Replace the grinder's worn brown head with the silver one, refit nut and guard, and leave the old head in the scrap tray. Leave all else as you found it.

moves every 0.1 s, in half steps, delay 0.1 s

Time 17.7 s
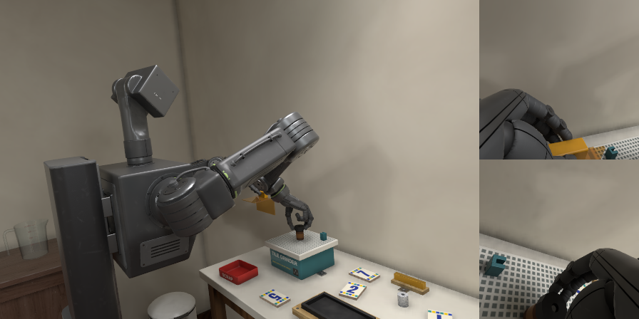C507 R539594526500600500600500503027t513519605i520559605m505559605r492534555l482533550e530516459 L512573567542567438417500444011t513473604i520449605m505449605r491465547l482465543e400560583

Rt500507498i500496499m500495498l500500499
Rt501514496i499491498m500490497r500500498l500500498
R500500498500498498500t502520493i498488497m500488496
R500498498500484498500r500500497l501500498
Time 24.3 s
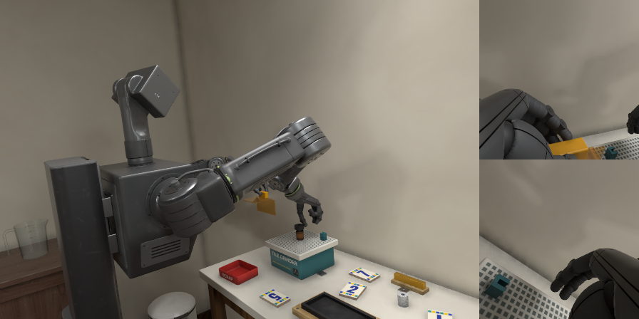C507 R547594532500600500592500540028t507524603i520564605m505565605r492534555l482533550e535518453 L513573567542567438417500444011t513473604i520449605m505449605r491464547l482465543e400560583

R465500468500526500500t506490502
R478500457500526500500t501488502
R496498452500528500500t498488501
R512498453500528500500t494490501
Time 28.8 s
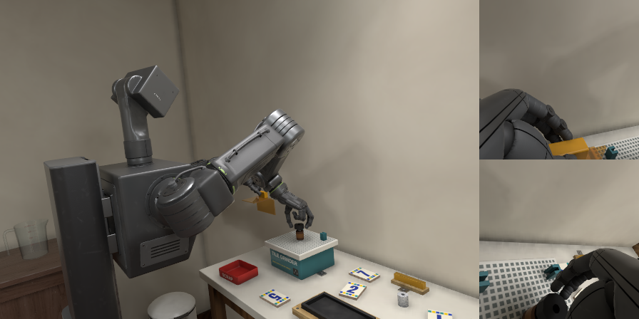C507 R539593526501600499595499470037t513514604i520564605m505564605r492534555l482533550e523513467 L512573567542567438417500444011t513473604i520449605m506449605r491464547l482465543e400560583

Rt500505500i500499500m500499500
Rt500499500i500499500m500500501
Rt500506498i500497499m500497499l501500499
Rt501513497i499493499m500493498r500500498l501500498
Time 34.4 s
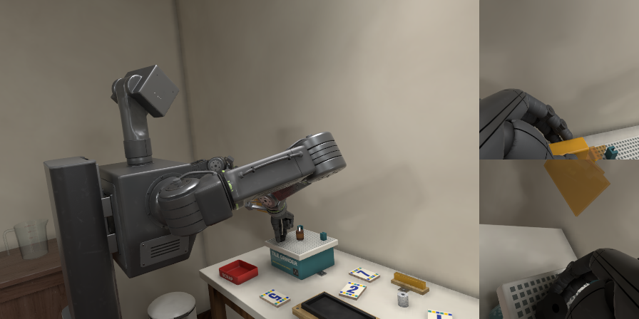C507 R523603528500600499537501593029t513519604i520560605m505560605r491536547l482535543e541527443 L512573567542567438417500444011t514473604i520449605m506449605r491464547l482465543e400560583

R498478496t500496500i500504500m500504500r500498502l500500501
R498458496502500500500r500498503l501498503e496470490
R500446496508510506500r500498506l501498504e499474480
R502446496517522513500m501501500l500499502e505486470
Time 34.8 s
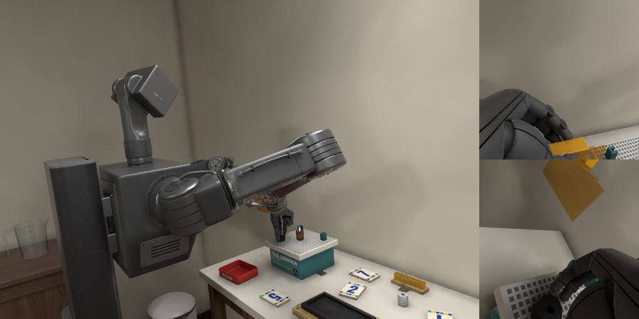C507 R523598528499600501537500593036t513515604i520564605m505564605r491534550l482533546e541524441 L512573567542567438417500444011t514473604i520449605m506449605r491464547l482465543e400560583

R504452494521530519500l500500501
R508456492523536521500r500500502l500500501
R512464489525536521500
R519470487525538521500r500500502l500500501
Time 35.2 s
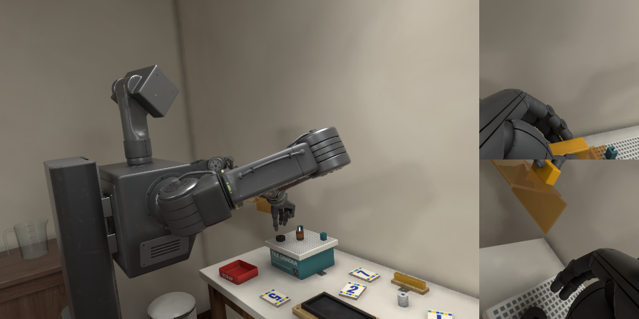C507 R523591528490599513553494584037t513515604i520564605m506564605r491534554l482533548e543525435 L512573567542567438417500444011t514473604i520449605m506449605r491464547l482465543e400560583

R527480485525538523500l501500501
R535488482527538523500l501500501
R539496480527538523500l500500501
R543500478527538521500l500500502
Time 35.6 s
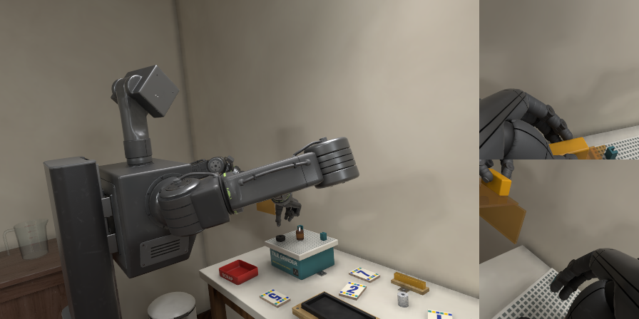C507 R527588526483594528569491572037t513515604i520564605m506564605r491534555l482533549e544529429 L512573567542567438417500444011t514473604i520449605m506449605r491464547l482465543e400560583

R543502476525538521500e506538456
R543502478525538521500
R541502478525536521500
R539506480525536523500
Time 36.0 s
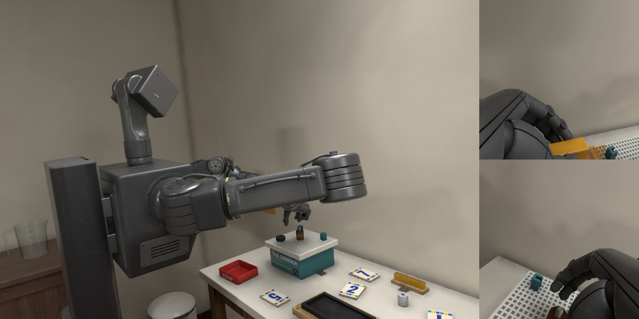C507 R534588524480587545583491555037t513515604i520564605m506564605r491534555l482533550e546535421 L512573567542567438417500444011t514473604i520449605m506449605r491464547l482465543e400560583

R531514483525538523500
R523524485525538521500
R512532491525536519500
R504538496523532517500
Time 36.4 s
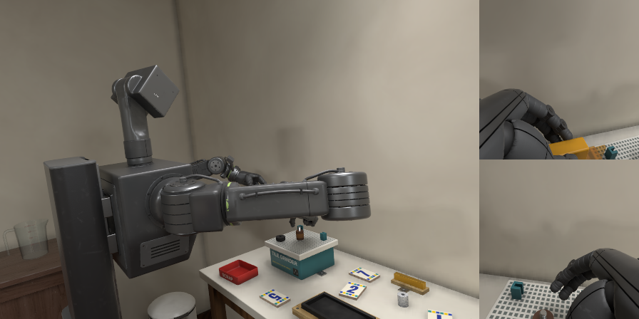C507 R540591522481576562594496533037t513515604i520564605m506564605r491534555l482533550e546545415 L512573567542567438417500444011t514473604i520449605m506449605r491464547l482465543e400560583

R498540504515522513500
R494542510508512508500e497536520
R493542514
R493540514
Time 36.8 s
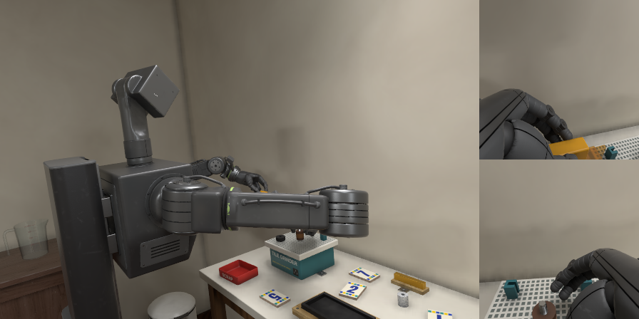C507 R539597523483571568597500524037t513515604i520564605m506564605r491534555l482533550e545551416 L512573567542567438417500444011t514473604i520449605m506449605r491464547l482465543e400560583

R495528512 Lt502485495i499506498m498507497
hold
hold
hold
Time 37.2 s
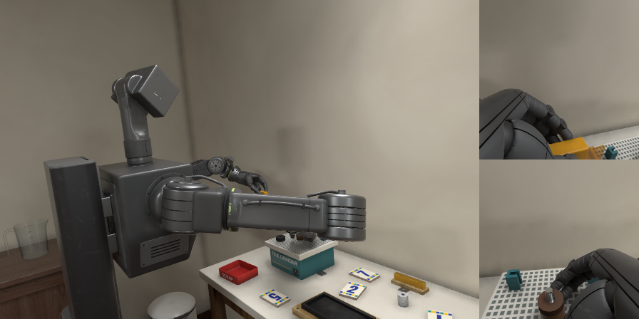C507 R539601525483571569597500524037t513515604i520564605m506564605r491534555l482533550e545555419 L512573567542567438417500444011t514473604i520449605m505449605r491464547l482465543e400560583

hold
Rt500503500i500497500m500497500
Rt500505500i500495500m500495500
Ri500495500m500495500
Rt499504500i500495500m500495500
Rt499504500i500495500m500495500 Lt501486495m500506497
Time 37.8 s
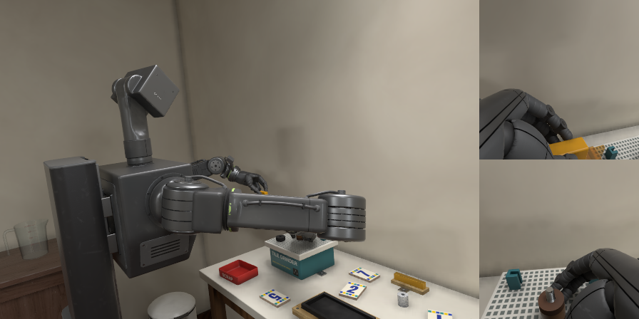C507 R539602525483571568597500524027t513519604i520559605m506559605r491534555l482533550e545555419 L512573567542567438417500444011t514473604i520449605m504449605r491464547l482465543e400560583

Rt500504500i500495500m500495500
Rt500504500i500494500m500494500
Rt500504500i500499500m500500499
Rt501507498i499496498m499496498l500500499
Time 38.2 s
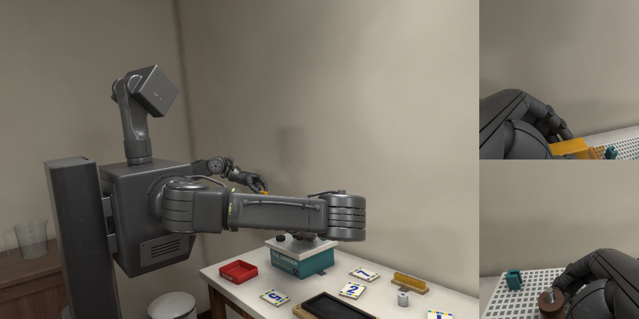C507 R539602525483571568597500524020t513523605i520555606m506556606r491534555l482533550e545555419 L512573567542567438417500444011t513473604i520449605m505449605r491464547l482465543e400560583

Rt502521493i498489496m499489495r500500498l501500498
Rt504532485i498482493m499482492
R500498496t504534483i498480492m499481491r500500497l501500498
R500496496m499481491l501500498
R500488496t504534483r500500498
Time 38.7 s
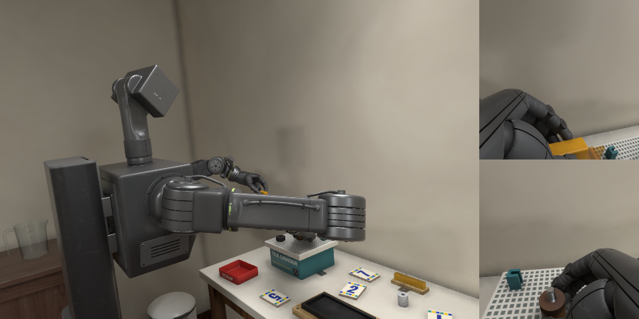C507 R539602525483571568597500524015t513525604i522552605m504554605r491533553l482533548e545555419 L512573567542567438417500444011t513473604i520449605m505449605r491464547l482465543e400560583

R500478496m501481491r500500498l500500498
R500468494r500500498l500500498
R500460494
R500456494t507534482i494484493r500500498l500501498
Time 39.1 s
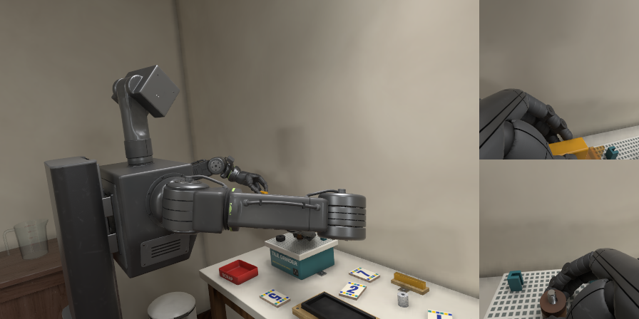C507 R539600526483571568597501524015t511525604i523551605m509554605r492533551l482533546e545554419 L513573567542567438417500444011t513473604i520449605m505449605r491464547l482465543e400560583

R500454492e504470494
R500462492
Rt509534482m495480490r500501499l500501499
Lt500486496i498508498m500506498
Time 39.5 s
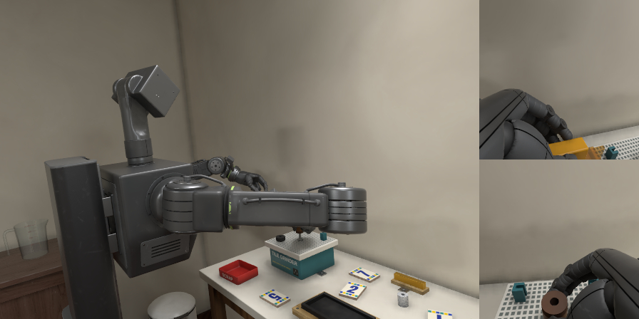C507 R539595526483571568597500524015t510525604i520552605m509554605r492533549l482534544e546550419 L512573567542567438417500444011t513473604i520449605m505449605r491464547l482465543e400559583

hold
hold
Rr500501499
R500490492t507531485i498484494m498482492
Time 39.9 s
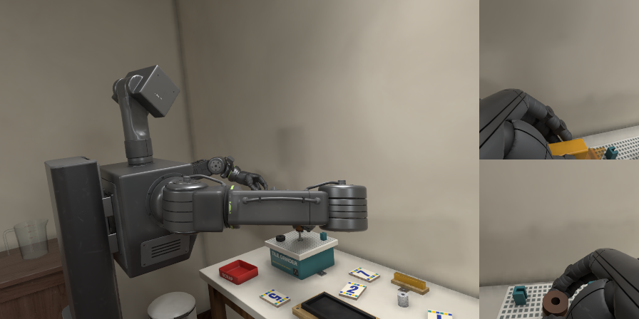C507 R539594526483571568597500524015t512525604i519552605m507554605r492534548l482535543e546550419 L513573567542567438417500444011t512473604i519449605m505449606r491464547l482465543e400559583

R500480494t506527488i499487495m498485493
R496470492t505523491i499488496m497486494r500501499
R476470493500490498500t504520492i499490496m497488494
R452480490498480496500t504518494i498491497m499488495
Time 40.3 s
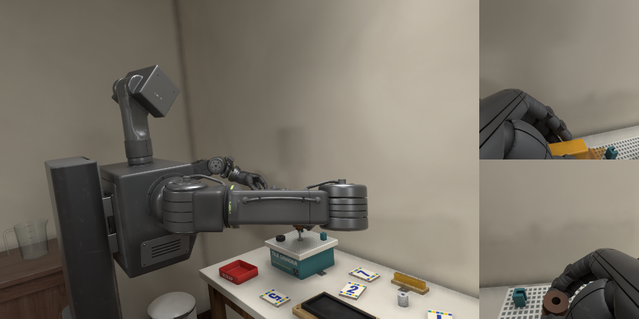C507 R539592525483571568597500524015t514525604i520552605m506555606r492535547l482535543e546549418 L513573567542567438417500444011t512473604i519449605m505448606r491464547l482465543e400559583

R421496489494466494500t502516494m500489496e500488502
R401508488492458492500t500516495i498492497m500491497e500488508
R389516489490452490500t499515495m500492497e501492514 Lt503486495m500507497
R383518487490450490500i499492498m501493497e501492520
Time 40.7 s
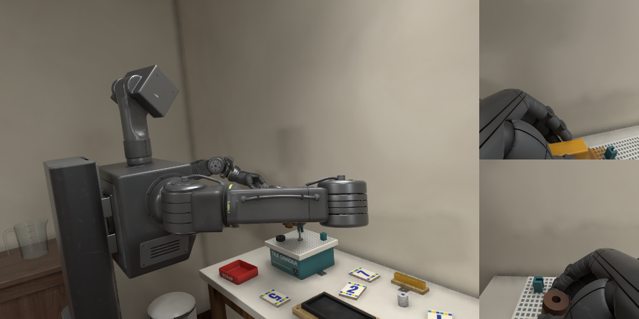C507 R526590524474574562591498541016t516524604i519553605m504553605r492536547l482535543e546546419 L512573567542567438417500444011t512473604i519449605m505448606r491464547l482465543e400560583

R381518485490450490500t498515495i499493498e501496524
R379518485492450492500e500492534
R381518485492450492500
R383520487492450492500
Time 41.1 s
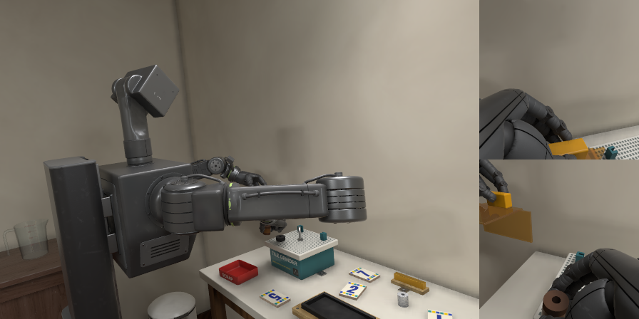C507 R507594522463578550577496564016t514524604i520553605m506554605r492536547l482535543e546546424 L512573567542567438417500444011t513473604i519449606m505449605r491464547l482465543e400560583

R391526489490450492500t500514496
R401536490490450490500
R418550492490450490500t499514496i499494498e494496552
R436564493492450492500e492498548
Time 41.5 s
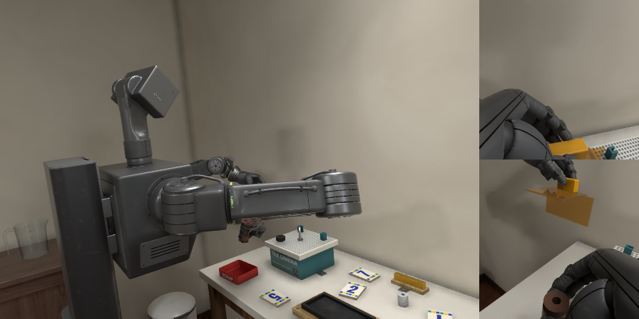C507 R490599520455583534556497583016t514524604i519552605m506554605r492536547l482535543e545546432 L512573567542567438417500444011t513473604i519449606m505449605r491464547l482465543e400560583

R456572496492454492500
R474574497492460494500
R486554497494472494500
R494530496
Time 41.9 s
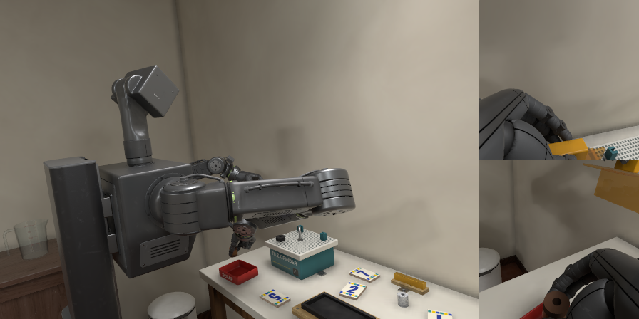C507 R483610519452586518534499594016t512524604i519552605m506554605r492536547l482535543e544547438 L512573567542567438417500444011t513473604i519449606m505449605r491464547l482465543e400560583

hold
hold
hold
hold
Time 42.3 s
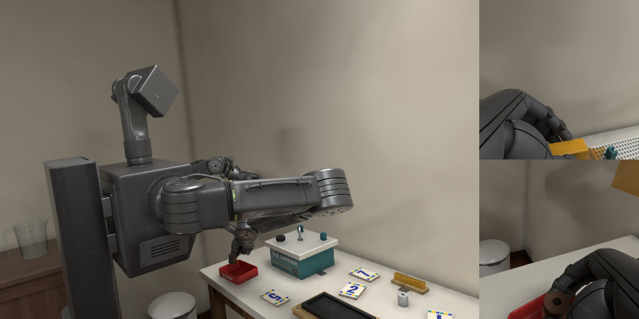C507 R482613519452587515530500595016t512524604i519552605m506554605r492536547l482535543e544547439 L512573567542567438417500444011t513473604i519449606m505449605r491464547l482465543e400560583

R500514498
R500530500
R500542500
R500544500
R500538498
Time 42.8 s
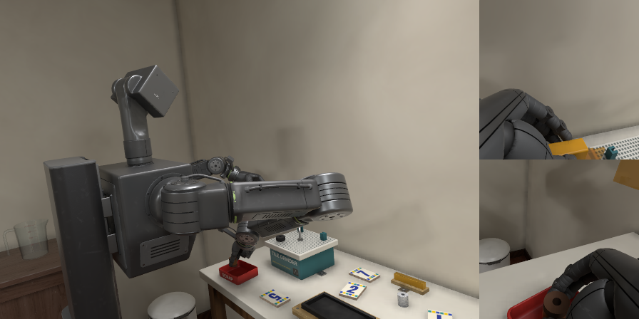C507 R482617519452587515530500595016t512524604i519552605m506554605r492536547l482535543e543550439 L512573567542567438417500444011t513473604i519449606m505449605r491464547l482465543e400560583

R500530498
R500518496
hold
hold
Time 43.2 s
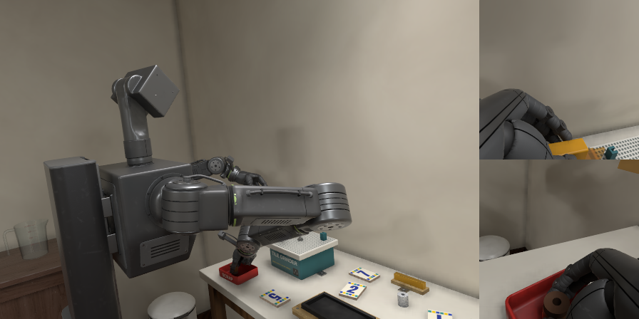C507 R482622519452587515530500595016t512524604i519552605m506554605r492536547l482535543e543555439 L512573567542567438417500444011t513473604i519449606m505449605r491464547l482465543e400560583

R500500498
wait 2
R498504498500498500500t500508498i500498499m500496498
Rt499500500i500499500m500499500
R500504498502496500500t500499500i500501500m500501500
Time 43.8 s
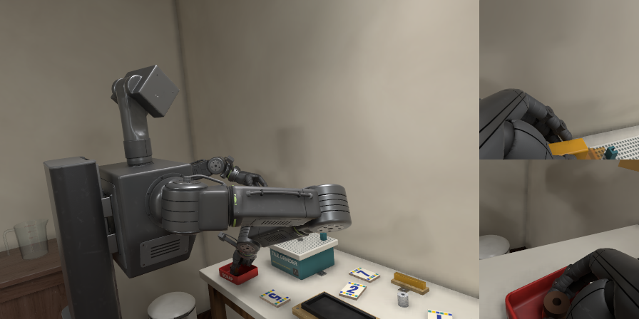C507 R482623519452587515530500595017t512524604i520552605m506554605r492536547l482535543e543556439 L512573567542567438417500444011t513473604i519449606m505449605r491464547l482465543e400560583

R500498498t500499500i500502500m500501500
R500478498t500499500i500503500m500502500e504472504
R500454498t500498500i500503500m500503500e506454504
R500430498500504502500t501492500i500509500m500508500r500500502l500500501e508444498
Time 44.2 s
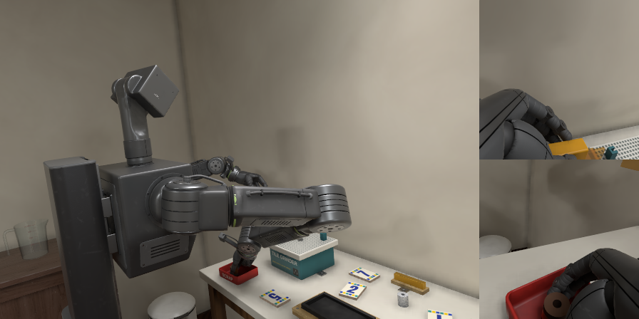C507 R482622519452587515528499596022t512521605i520555605m506556605r492536547l482535543e543553439 L512573567542567438417500444011t513473604i519449606m505449605r491464547l482465543e400560583

R500412496502512502500t501493500r500499503l501498503e508440492
R508394492504524502500t500496500i500506500r500499506l500498504
R519386485506534502500t500499500i500503500r500499505l500499502
R551404472506542504500l500500501
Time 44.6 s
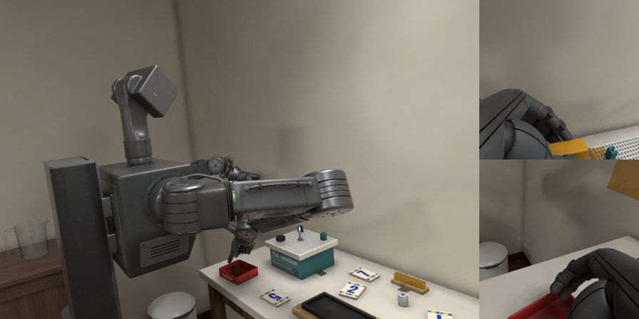C507 R483608519453586520536498593036t513515605i520563605m506564605r492534552l482533546e544544436 L512573567542567438417500444011t513473604i519449606m505449605r491464547l482465543e400560583

R584434456506544504500r500500502l500500501e512476401
R612466445508544504500r500500502e508494375
R625484438508542504500l500500501e500498366
R629496434508542504500l501500501
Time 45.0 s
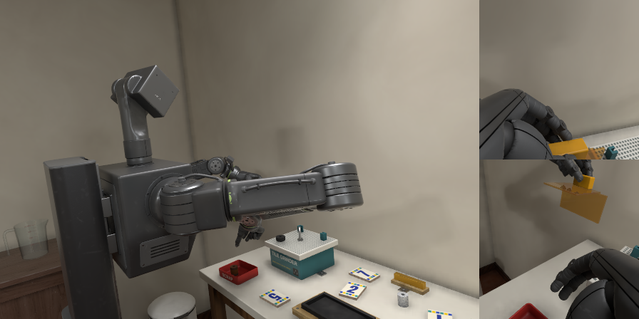C507 R497597513458584534557496582037t513515605i520564605m506564605r492534555l482533548e546541419 L512573567542567438417500444011t513473604i519449606m505449605r491464547l482465543e400560583

R629498432506542504500l501500502
R627500428506544504500
R625500424506544504500e467508379
R622500418506542504500l500500501e459506384
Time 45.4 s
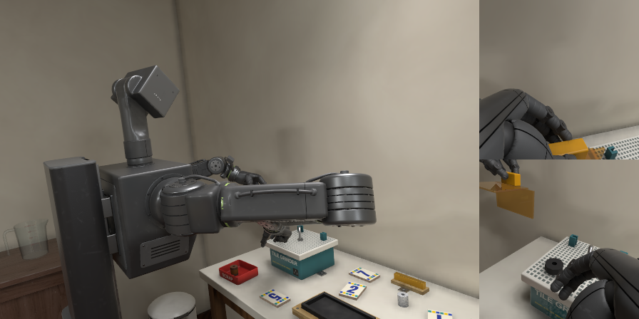C507 R517597503465581546575495566037t513515605i520564605m506564605r492534555l482533549e542543397 L512573567542567438417500444011t513473604i519449606m505449605r491464547l482465543e400560583

R620500415506542504500e455500394
R618500413506542502500
R616500413506542502500
R616502411506542502500
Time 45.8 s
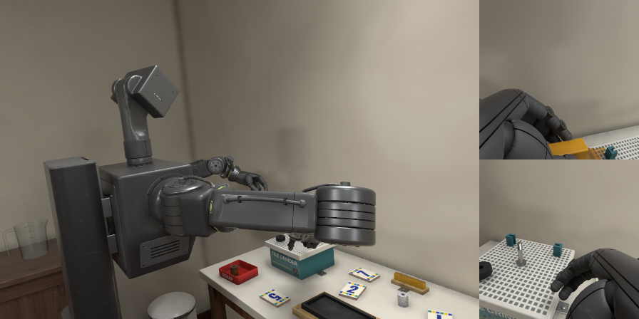C507 R537597490475579556588494547037t513515605i520564605m506564605r492534555l482533550e535544381 L512573567542567438417500444011t513473604i519449606m505449605r491464547l482465543e401560583

R614502411506542504500
R616500411506544504500
R616500411506544504500
R614500411506544502500
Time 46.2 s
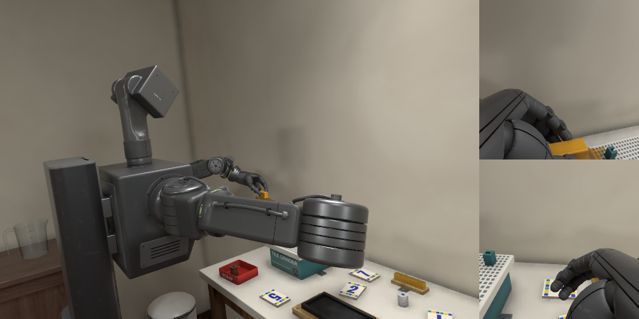C507 R554597478486577563596495528037t513515605i520564605m506564605r492534555l482533550e529544372 L512573567542567438417500444011t513473604i519449606m505449605r491464547l482465543e401560583

R614500411506542502500
R612508413508544502500
R608518417508546504500
R595544428508548504500e508502506
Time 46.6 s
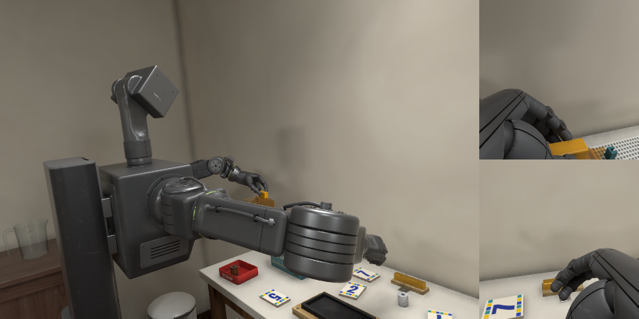C507 R573597465500574567600496505037t513515605i520564605m506564605r492534555l482533550e524545366 L512573567542567438417500444011t513473604i519449606m505449605r491464547l482465543e401560583

R575568441506550504500
R550584460506546502500
R527586477506538502500
R512562489504524500500
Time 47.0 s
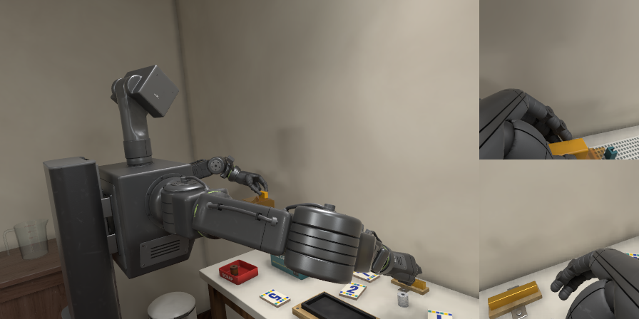C507 R588608454517571568597499476037t513515605i520564605m506564605r492534555l482533550e526547370 L513573567542567439417500444011t513473604i519449606m505449605r491464547l482465543e401560583

R502536496
hold
R496504500500502500500
R498500500
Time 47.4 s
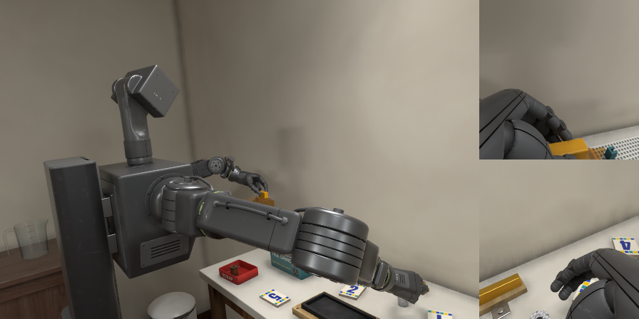C507 R589614453522570568595500469037t513515605i520564605m506564605r492534555l482533550e528549371 L513573567542567438417500444011t513473604i519449606m505449605r491464547l482465543e401560583

R498498500
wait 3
R498498500
hold
hold
R502512508t500502500m499499500
R505524516500502500500t500507499i500497500m499496499r500500499l500500499
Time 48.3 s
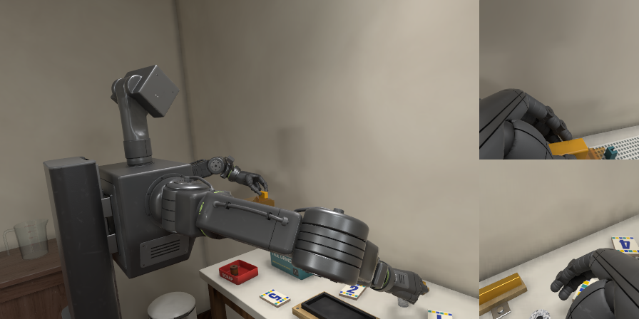C507 R589614453523570567595500469037t513515605i520564605m506564605r492534555l482533550e528549372 L513573567542567438417500444011t513473604i519449606m505449605r491464547l482465543e401560583

R505532520t500502500i500500501m500499500r500499500l500500499 Lt501487496i499508497m500506498
R505534520t500507499i500497500m500496499r500500499
R505532518t500498500i500499500m500501500r500500501l500500501
R503530514m500501500l500500501
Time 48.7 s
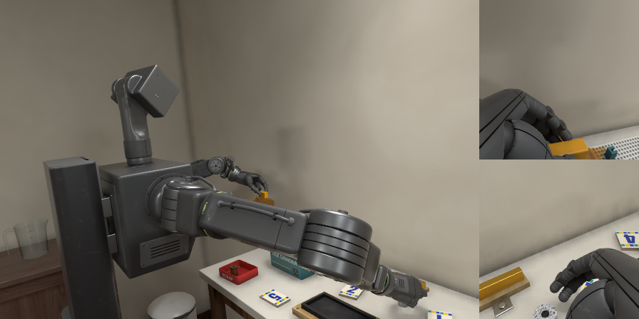C507 R590619456523570567595500468030t513519604i520563606m505561605r492534555l482533549e531551375 L513573567542567438417500444011t512473604i519449605m506449606r491464547l482465543e401560583

R500520510
hold
hold
hold
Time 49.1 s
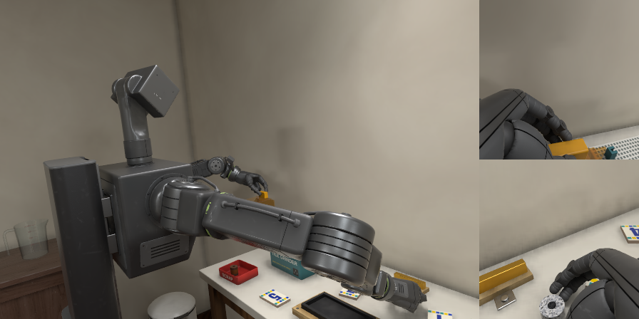C507 R591623458523570567595500468032t513517604i520562605m505562605r492534556l482533550e532553378 L513573567542567438417500444011t512473604i519449605m506449606r491464547l482465543e401560583

hold
Rt500504500i500495500m500496500
hold
Rt500504500i500495500m500495500
Rt500503500i500495500m500495500 Lt503486495
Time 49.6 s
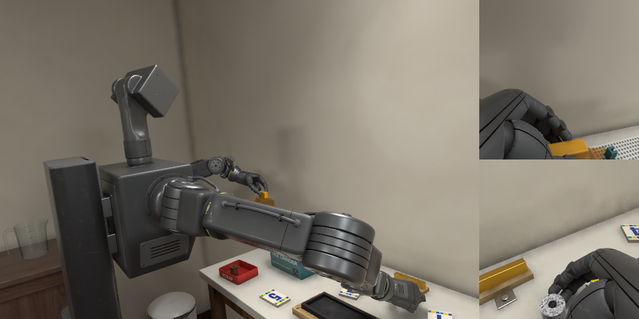C507 R591623458523570567595500468025t513520604i520557605m505559605r492534556l482533550e532553378 L513573567542567438417500444011t512473604i519449605m506449606r491464547l482465543e400560583

Rt500503500i500495500m500496500
Rt500503500i500495500m501500500
Rt500502500i500499500m500499500
Rt501508498i499497498m500496498r500500498l500500499
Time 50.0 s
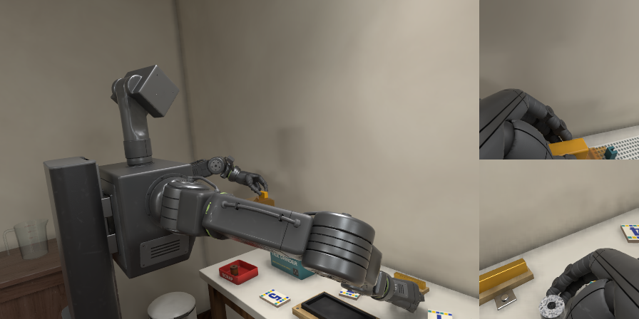C507 R591623458523570567595500468021t513521605i520554606m506556605r492534556l482533550e532553378 L513573567542567438417500444011t513473604i519449605m506449606r491464547l482465543e401560583

Rt501514496i499494497m499493497l501500498
Rt501514496i499493498r500500497
R498490500t501514496i499492498m500493498l501500498
R498474500r500500498l500500498
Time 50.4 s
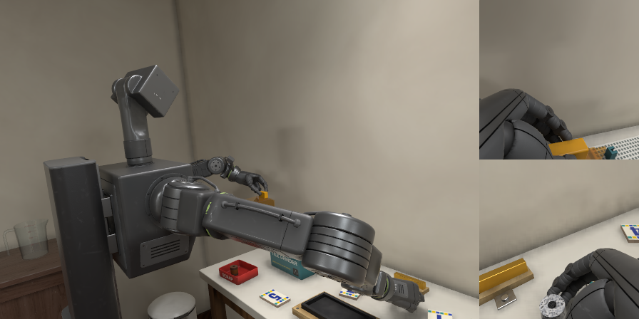C507 R591623458523570567595500468018t513523604i520554605m505555605r492534553l483533548e532553378 L513573567542567438417500444011t513473604i519449605m506449606r491464547l482465543e400560583

R500456498500498500500r500500498l500500498
R500442498498496500500r500500498l500500498
R494426506500490500500
R485408519500484500500r500500498l500500498
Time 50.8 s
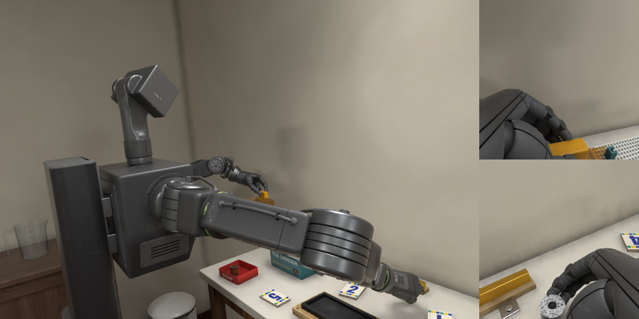C507 R591616458522571567595500469018t513523604i520553605m506555605r492534551l482533546e531551376 L513573567542567438417500444011t513473604i519449605m506449606r491464547l482465543e400560583

R466406544500478500500
R445422571500476500500r499500498l500501498e508476508
R428444591500476500500e521482527
R419458604500476500500e532486545
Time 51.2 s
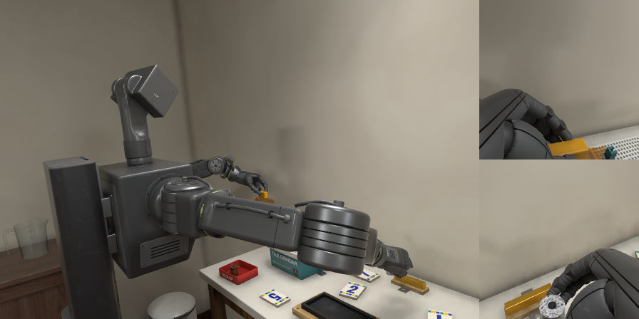C507 R585603465515571569598500479018t513523604i520553605m506555605r492534549l482534544e530547374 L512573567542567438417500444011t513473604i519449605m506449606r491464547l482465543e400560583

R415464610500476500500m499494498r500501499l500501499
R413466610500476500500
R413466610500474500500
R413466610500474500500e539490576
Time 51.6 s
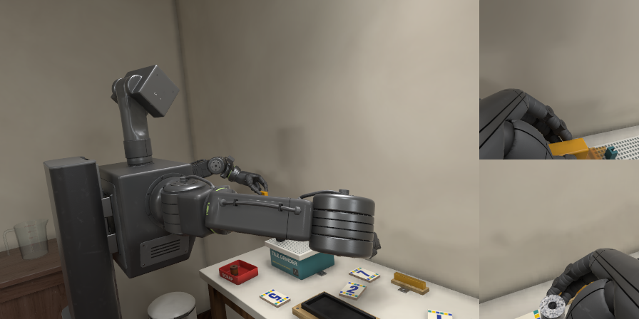C507 R570597485504571570600500494018t512523604i520553605m505555605r492535548l482535543e537545384 L513573567542567438417500444011t513473604i519449605m506449606r491464547l482465543e401560583

R413468610500476500500e540486584
R413466610500476500500r500501499e536486590 Li500507497m499507497
R413466610500476500500e532486597
R413466610500476502500e528488599
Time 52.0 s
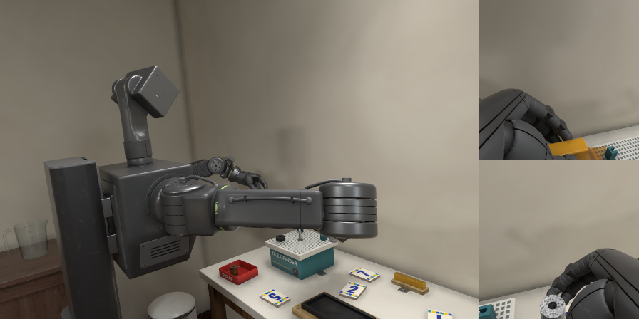C507 R558592501496571570600500506018t512523604i520553605m505554605r492535547l482535543e541543394 L513573567542567438417500444011t513473604i520449605m505449606r491464547l482465543e401560583

R415466608502476502500e523484603
R415468606502476500500e517482605
R426476591502478500500
R445492567500484500500
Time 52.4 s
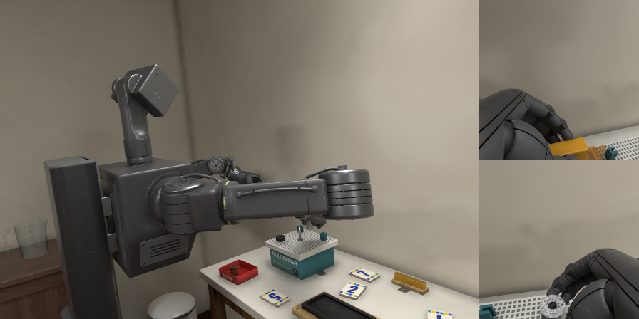C507 R545588518487571569598500519018t512523604i520553605m505554605r492535547l482535543e545541410 L512573567542567438417500444011t513473604i521449605m505449605r491464547l482465543e400559583

R466502540500490500500
R483506519
hold
hold
